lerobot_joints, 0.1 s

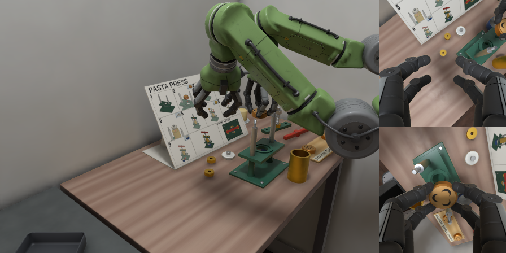R joints -32 17 63 31 57 -144 114, 523 77 205, 0 -1 -100, 90 -43 0, 26, tips 19 -20 146, 18 22 146, -18 20 146, -18 -19 146. L joints 23 -1 52 82 145 155 156, 545 272 258, 38 -34 -86, -67 -74 0, 38, tips 18 27 147, 18 -27 146, -18 -27 146, -18 27 146. Torso joints 752. Base. Camera 80 868 522, 63 -68 -39, -73 -68 0
{"right_j1.pos": -32.0, "right_j2.pos": 16.8, "right_j3.pos": 63.2, "right_j4.pos": 30.9, "right_j5.pos": 56.9, "right_j6.pos": -144.3, "right_j7.pos": 114.3, "right_grip.pos": 20, "right_thumb_x.pos": 19.0, "right_thumb_y.pos": -20.0, "right_thumb_z.pos": 145.9, "right_index_x.pos": 18.4, "right_index_y.pos": 21.7, "right_index_z.pos": 145.8, "right_middle_x.pos": -18.4, "right_middle_y.pos": 20.2, "right_middle_z.pos": 145.7, "right_ring_x.pos": -18.4, "right_ring_y.pos": -19.4, "right_ring_z.pos": 145.6, "left_j1.pos": 23.4, "left_j2.pos": -0.8, "left_j3.pos": 51.7, "left_j4.pos": 82.5, "left_j5.pos": 144.9, "left_j6.pos": 155.3, "left_j7.pos": 156.3, "left_grip.pos": 30, "left_thumb_x.pos": 18.4, "left_thumb_y.pos": 27.3, "left_thumb_z.pos": 146.8, "left_index_x.pos": 18.4, "left_index_y.pos": -27.1, "left_index_z.pos": 146.5, "left_middle_x.pos": -18.4, "left_middle_y.pos": -27.1, "left_middle_z.pos": 146.5, "left_ring_x.pos": -18.4, "left_ring_y.pos": 27.1, "left_ring_z.pos": 146.5, "t1.pos": 752.3, "forward.pos": 0.0, "left.pos": 0.0, "turn_left.pos": 0.0}

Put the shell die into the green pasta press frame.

{"right_j1.pos": -32.3, "right_j2.pos": 11.6, "right_j3.pos": 60.7, "right_j4.pos": 35.8, "right_j5.pos": 52.9, "right_j6.pos": -138.4, "right_j7.pos": 111.8, "right_grip.pos": 9, "right_thumb_x.pos": 18.1, "right_thumb_y.pos": -3.4, "right_thumb_z.pos": 139.2, "right_index_x.pos": 18.4, "right_index_y.pos": -2.1, "right_index_z.pos": 135.9, "right_middle_x.pos": -18.4, "right_middle_y.pos": -1.5, "right_middle_z.pos": 136.7, "right_ring_x.pos": -18.4, "right_ring_y.pos": 2.1, "right_ring_z.pos": 136.7, "left_j1.pos": 23.4, "left_j2.pos": -0.8, "left_j3.pos": 51.7, "left_j4.pos": 82.5, "left_j5.pos": 144.9, "left_j6.pos": 155.3, "left_j7.pos": 156.3, "left_grip.pos": 31, "left_thumb_x.pos": 18.4, "left_thumb_y.pos": 27.2, "left_thumb_z.pos": 146.8, "left_index_x.pos": 18.4, "left_index_y.pos": -27.2, "left_index_z.pos": 147.0, "left_middle_x.pos": -18.4, "left_middle_y.pos": -27.2, "left_middle_z.pos": 147.0, "left_ring_x.pos": -18.4, "left_ring_y.pos": 27.2, "left_ring_z.pos": 147.0, "t1.pos": 752.4, "forward.pos": 0.1, "left.pos": 0.1, "turn_left.pos": 0.0}
